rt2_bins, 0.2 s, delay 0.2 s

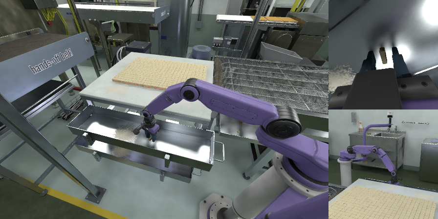R 517 336 752, 0 0 -100, -91 -42 0, 38. Camera 53 500 1432, 64 -35 -68, -48 -88 0

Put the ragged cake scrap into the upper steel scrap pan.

0 128 128 161 128 128 128 152
